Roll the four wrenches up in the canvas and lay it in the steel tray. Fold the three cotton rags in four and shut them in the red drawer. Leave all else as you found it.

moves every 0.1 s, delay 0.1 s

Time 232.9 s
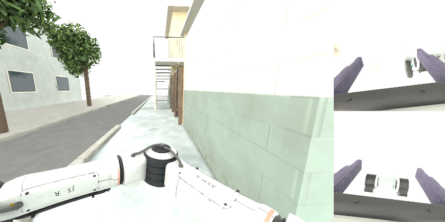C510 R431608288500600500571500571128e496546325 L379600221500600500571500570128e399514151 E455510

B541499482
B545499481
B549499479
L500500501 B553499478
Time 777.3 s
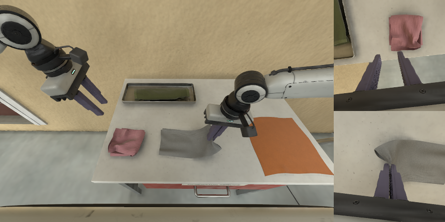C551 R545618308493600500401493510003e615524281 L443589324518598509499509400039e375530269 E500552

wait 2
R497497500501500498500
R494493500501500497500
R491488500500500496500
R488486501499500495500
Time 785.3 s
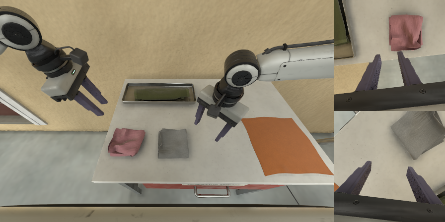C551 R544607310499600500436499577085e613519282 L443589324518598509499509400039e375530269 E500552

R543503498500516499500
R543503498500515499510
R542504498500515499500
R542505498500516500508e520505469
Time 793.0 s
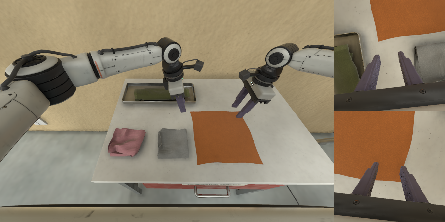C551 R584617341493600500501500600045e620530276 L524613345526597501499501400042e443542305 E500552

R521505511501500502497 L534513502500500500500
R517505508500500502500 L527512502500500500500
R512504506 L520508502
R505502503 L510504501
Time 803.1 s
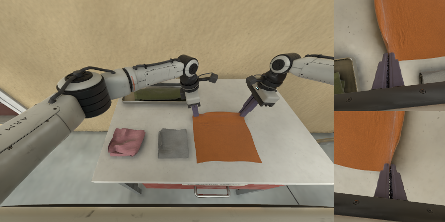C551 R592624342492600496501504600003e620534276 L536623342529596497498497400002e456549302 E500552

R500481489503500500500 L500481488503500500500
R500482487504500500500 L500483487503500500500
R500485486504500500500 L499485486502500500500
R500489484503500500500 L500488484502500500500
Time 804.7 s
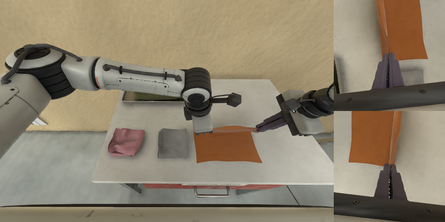C551 R592611311492597521502479598003e638534234 L536610312529594516501516401002e442538305 E500552

R500511481504500500500 L500510481503500500500
R500511483503501500500 L500511482502500500500e504500500
R500511484503500500500 L500512484502499500500e505501500
R500512484503500500500 L499513485502499501500e507507499
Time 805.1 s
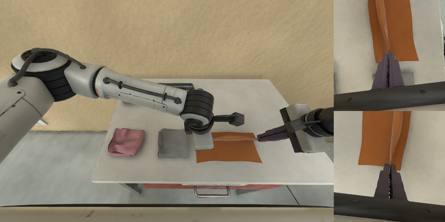C551 R591615303492596526502474596003e638536223 L536615304530593520502520402002e444539305 E500552

R501514485502500500500 L499514485502500501500e506508499
R500515487502500500500 L500514487502500500500
R500514489 L500514489
R500512491501500500500 L500512491501500500500
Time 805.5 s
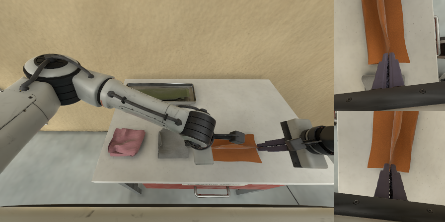C551 R591621297492595530502470595003e637537217 L536621298529593523503523403002e446543304 E500552

R501509494501500500500 L500509494
R501505496 L500505497
R500501499
hold
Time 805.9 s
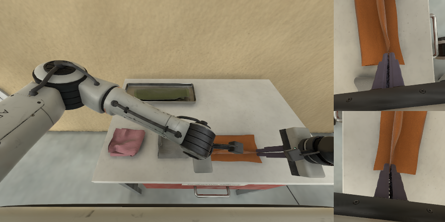C551 R591625295491595531502469595003e637537215 L536624296529593523502524403002e447545304 E500552

hold
R500502500499500500500 L499502500
R500505500497500500500 L499504499499500500500
R501507499495500500500 L499506499498500499500
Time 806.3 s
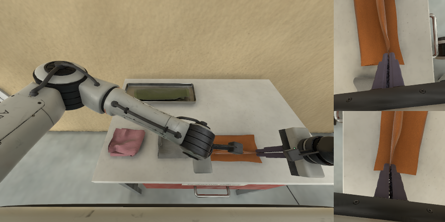C551 R591626295491595529502471596003e638536217 L536625295530593523502523403002e447545304 E500552

R501508499493500500507 L498507500498500499510
R500506499492500500500 L498507500497501499508
R500504499492500499515 L499505499495501500516
R500503497492499500500 L499503496493501500500
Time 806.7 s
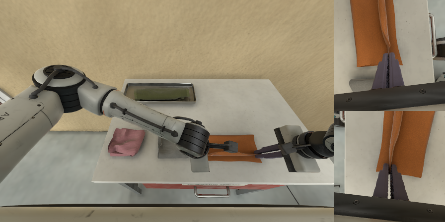C551 R591628294492598518502482598018e638536225 L535628295531594517502518402012e445547304 E500552

R500503492492499500500 L500502491492501500500
R500502483493500500500 L500501483492501500500
R500501475494500500500 L501500476494501500500
R500500473495500500500 L501500473496501500500
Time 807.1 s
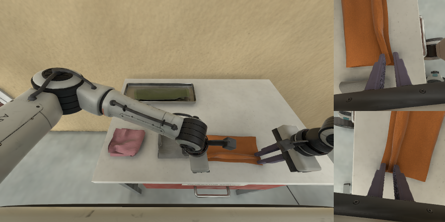C551 R592629288491599508501492600018e638536225 L535628288531595507500507400018e444549304 E500552

R499499476496500500503 L500499476496501500500e504499500
R499492487497500500500 L499493487e501495501
R500484497497500500504 L500485498498500500503
R500478504497500500500 L500478503497500500500
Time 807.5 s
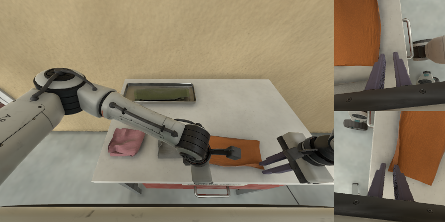C551 R591625281491600503501497600018e638536220 L535625282531595503500503400018e444548304 E500552

R500476506498499500506 L500475506497501500504
R500480506499496500500 L499478506
R500487506499494500500 L498483506
R500491507500493499500 L497485506500500501500
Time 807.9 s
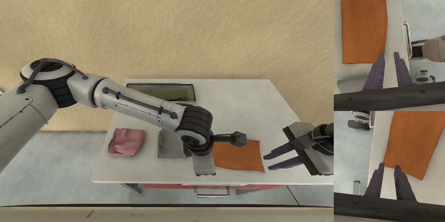C551 R591617284491600500496500600024e638536222 L535616285531595500499500400022e442543305 E500552

R500492508501492499504 L496486507
R500493507501491500500 L494487507
R500494507500492500503 L492488507500500501503
R501494507500492499500 L491488508
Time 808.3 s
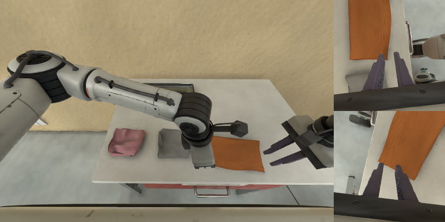C551 R591614287492600500485499599031e638535224 L533610287530595500499500400022e440540305 E500552

R501494508501492499500 L489488508500500501504
R500495508501492499500 L487489508
R500495508501492499504 L487490508
R501496509500491500500 L485492509
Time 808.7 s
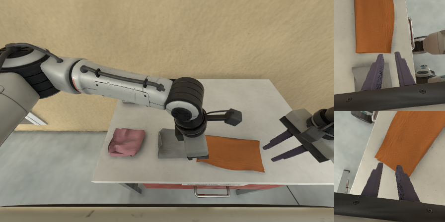C551 R592611290493600500472498596035e638535229 L527605291529596500499500400026e434537305 E500552

R501497509500491500500 L484493509
R501497510501492499500 L483494509500500501500e483492498
R500497510501492499504 L482494509500500501503
R501498509501492500500 L481496509
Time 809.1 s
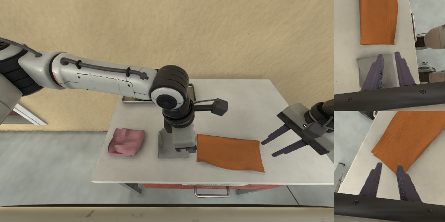C551 R592610295494600500459498591039e638534233 L520602295529596500499500400026e426534304 E500552

R501499509501493500500 L482498509500500501500
R500500507501495499500 L486499507
R500500505500496499500 L490499505
R500500503 L494500503
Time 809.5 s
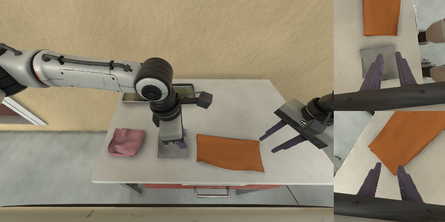C551 R592610298495600500451497587039e638534236 L513601298528596500499500400029e419534302 E500552

hold
hold
hold
R496500500500497500500 L495499500500500501500
R491500500500494500503 L489497501500500501503
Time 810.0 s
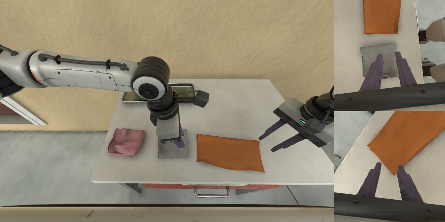C551 R592610298495600500451498587039e637534237 L512601299528596500499500400029e418534302 E500552

R485501500501491499500 L483495502500500501500
R480501501501489499504 L478495503500500502505
R477501501500487499500 L474494503500500503500
R475501501500486499500 L472494504500500503500
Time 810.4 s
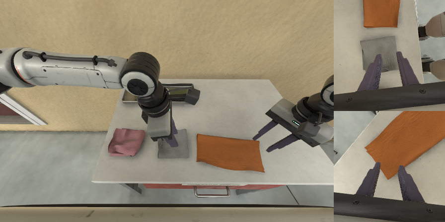C551 R585610298496600500438498579043e636533243 L504599300525597500499500400034e411532300 E500552

R474502501500486499500 L470493504500500503500
R473502501501486499500 L468493505500500503504
R472503501501486499500 L467494505500500503500
R471503501500486499503 L467494505500500503500e476493485
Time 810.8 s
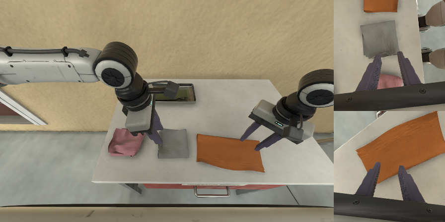C551 R575611299498600500425499566043e634533252 L493596301522598500499500400038e403531296 E500552

R471503502500486499500 L466494506500500503500
R470504502500486499500e483497531 L466494506500500503500
R469507501500487499500e481499532 L465494507501499502500
R469510501500487499500e480501531 L463493508503499502500
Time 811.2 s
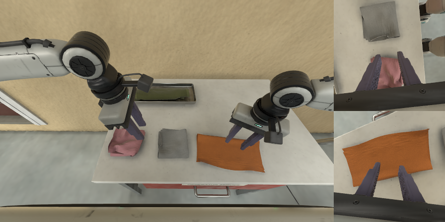C551 R561613300500600500411501545046e625532269 L476593304518598501499501400038e389528286 E500552

R468513501500487499500 L462493509503500502500
R467515502500487499500 L462494510503500502500
R468517501499488499500 L462494511503500502500
R471517501499489499500 L465494510503500502500
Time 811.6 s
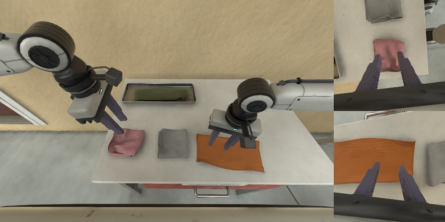C551 R547619300503600499404503527046e614535283 L459591308516599505499505400038e378529275 E500552

R476514501500491499500 L472496508
R482510501501493500500 L479497506502499501500
R491506500 L489498503
R497502500500499500500
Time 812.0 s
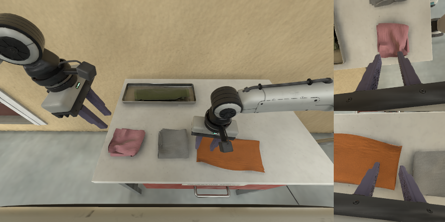C551 R537625301504600499401504515046e606539289 L448589312514599509500509400038e374529268 E500552

L500500500
hold
hold
hold
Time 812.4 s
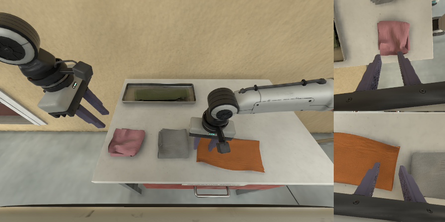C551 R537625301504600499401504515046e606539289 L448589312514599509500509400038e374529268 E500552

R501501500
R501503500
R501506500
R501508500
R501508500
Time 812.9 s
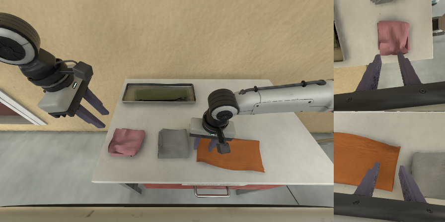C551 R537626301504600499401504515046e606540289 L448589312514599509500509400038e374529268 E500552

R501508501
R501508501
R501508500
R501506500
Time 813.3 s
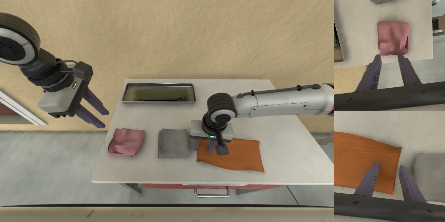C551 R538630301504600499401504515046e606542289 L448589312514599509500509400038e374529268 E500552

R500504500
hold
R500503500
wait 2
R501503500500500500497
R502503500500500500494
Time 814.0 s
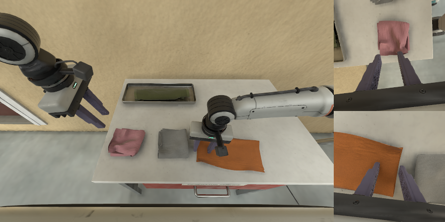C551 R538631301504600499401504515046e606542289 L448589312514599509500509400038e374529268 E500552

R502503500500500499500
R503503500500500499488
R505503500500500499500
R505503500500500498490
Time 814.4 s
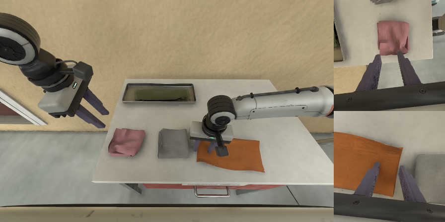C551 R538631301504600499401504515039e606542289 L448589312514599509500509400038e374529268 E500552

R504503499
R504503499499500498493e498497502
R505503499
R505503499500500498495
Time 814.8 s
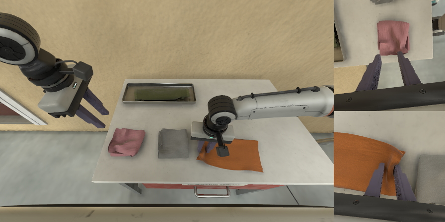C551 R540631301506600499401506515023e606541289 L448589312514599509500509400038e374529268 E500552

R506503499500500497500
R506503499499500496495
R507503499499501495500
R506503499499501496497
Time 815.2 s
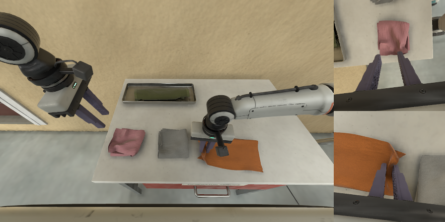C551 R541631301509600499402509515015e605540290 L448589312514599509500509400038e374529268 E500552

R506503499499500496500
R507503499
hold
hold
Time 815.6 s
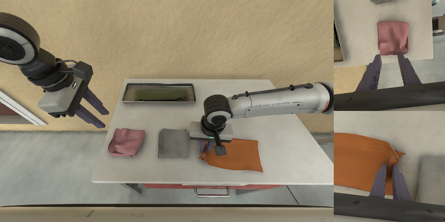C551 R541631301512599498402512515013e604540291 L448589312514599509500509400038e374529268 E500552

hold
R506503499500500498494
R507502499500500498493
R507502499500500498493
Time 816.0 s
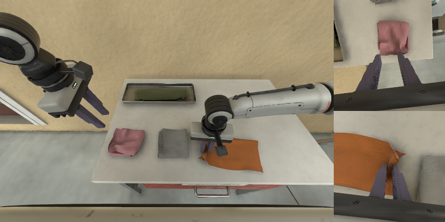C551 R542631301512599498402512514013e605540290 L448589312514599509500509400038e374529268 E500552

hold
hold
hold
hold
hold
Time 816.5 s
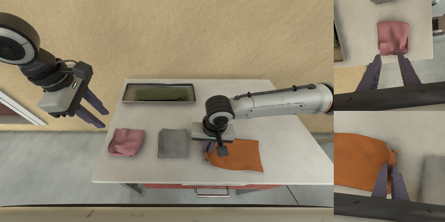C551 R543631300513599498402513514009e604540290 L448589312514599509500509400038e374529268 E500552

hold
R502499500
R502496499500500500500
R500492500501500501500
R500489500501500502500
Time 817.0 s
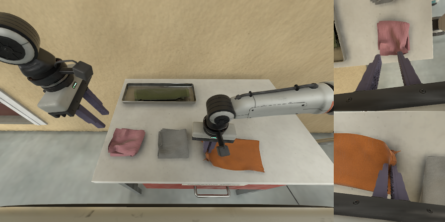C551 R543629300512599499402512515007e605539290 L448589312514599509500509400038e374529268 E500552

R501488500501500502500
R502487500501500502500
R503487499500500503500
R505487499
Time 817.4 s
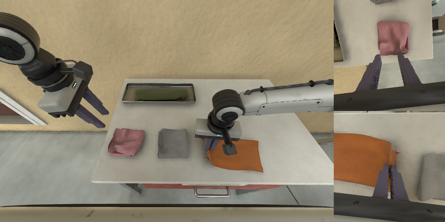C551 R544624300509600500401509515006e608537288 L448589312514599509500509400038e374529268 E500552

R506488499500500502500
R505489499500500502500
R505492500
R504494500500500501500
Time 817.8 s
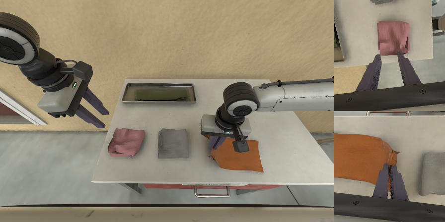C551 R546619300506600500401506515006e613534283 L448589312514599509500509400038e374529268 E500552

hold
hold
hold
hold
R503497500500500501500
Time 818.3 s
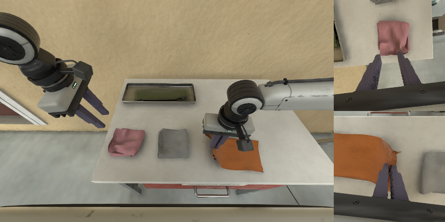C551 R547618300505600500401505515006e614534282 L448589312514599509500509400038e374529268 E500552

R506492499500500503500
R509488499500500504500
R512487499500500505500
R514487498500500506500
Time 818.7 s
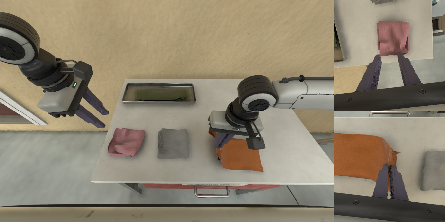C551 R550613299499600500401499515006e621533276 L448589312514599509500509400038e374529268 E500552

R515489498500500506500
R516493498500500506500
R517496498500500507500
R518499497501501507500
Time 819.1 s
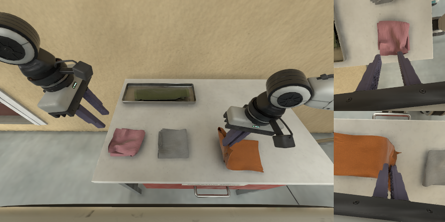C551 R556610298491600500402491515006e627532266 L448589312514599509500509400038e374529268 E500552

R520500497501501507500
R520500498501501508500
R520500498501501508500
R520501497501501507500
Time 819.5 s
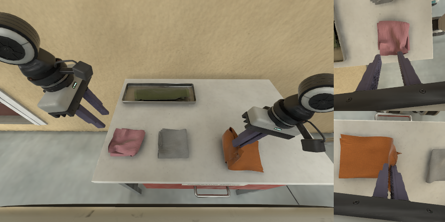C551 R566610297477597502404477516006e636534245 L448589312514599509500509400038e374529268 E500552

R519501497502501507490
R518503498502501507500
R518506498501500507500
R518509497501500507500
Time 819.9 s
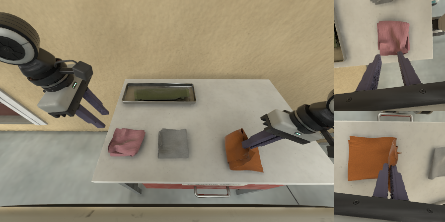C551 R574611296467594505407467516005e638535232 L448589312514599509500509400038e374529268 E500552

R517511497501501507500
R516513498501501507500
R515513499501501507500
R514514498501500507500
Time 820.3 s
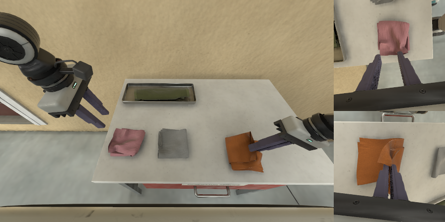C551 R580616295457590507412456517005e638535224 L448589312514599509500509400038e374529268 E500552

R514514498501500506500
R513514498501500505500
R511513498501500504500
R508511498501500503500
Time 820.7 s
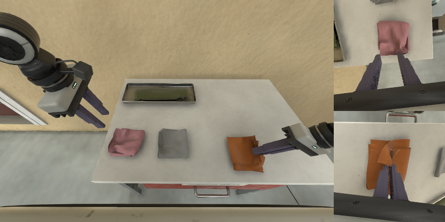C551 R586622294449586508416449516005e638535222 L448589312514599509500509400038e374529268 E500552

R506508499501500503500
R503504500
hold
hold
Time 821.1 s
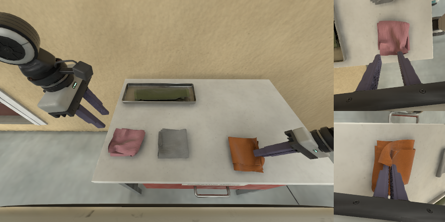C551 R587625294447584509417446515005e638535222 L448589312514599509500509400038e374529268 E500552

R500500500
hold
R500502500499501499500
R499503500499501497500
R498504500499500495500
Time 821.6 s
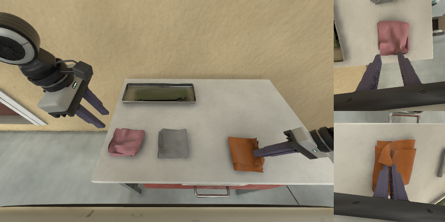C551 R587625294449586508416448517005e638535222 L448589312514599509500509400038e374529268 E500552

R498504500499501494508
R499504500498501493500
R498503500498500493510
R499502500498500492505
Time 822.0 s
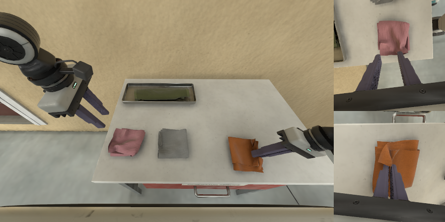C551 R587627294458591507411458518014e638535225 L448589312514599509500509400038e374529268 E500552

R499501500498500492500
R499500500499500492500
R499500500499500493505
R501501500498500493500
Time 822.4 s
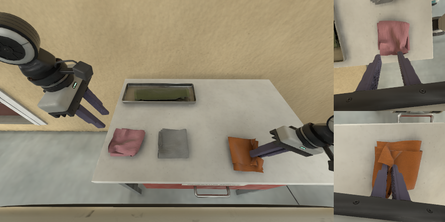C551 R586627294469595504407469519010e638535228 L448589312514599509500509400038e374529268 E500552

R503501500498500492500
R506501500498500492500
R509501499498500492500
R513501498498500493500
